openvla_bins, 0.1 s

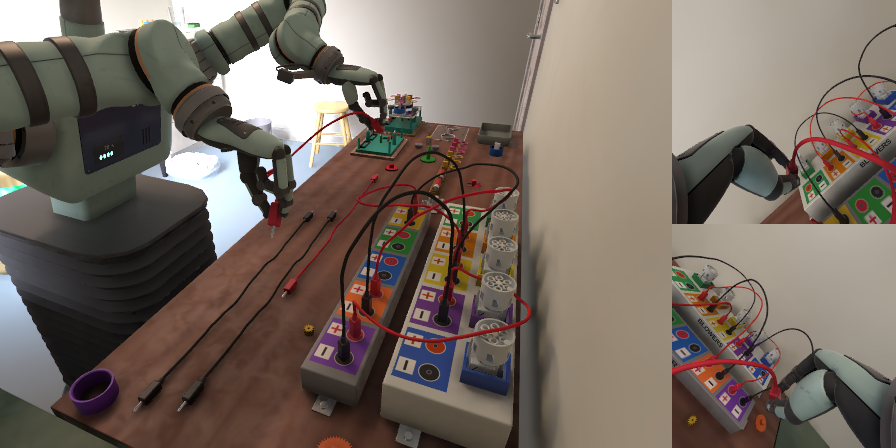R -71 -18 461, 18 92 36, 90 -1 -43, 3, tips 13 28 104, 14 48 105, 6 38 53. L 69 -176 680, 37 89 26, -84 20 51, 2, tips 12 -29 104, 13 -50 105, 6 -38 53. Base. Camera 437, -1 -86 -51

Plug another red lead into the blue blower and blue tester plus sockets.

130 126 123 135 129 123 0 128 128 128 128 128 128 128 128 128 128 137 117 119 126 136 0 128 126 127 128 129 127 128 128 128 128 128 128
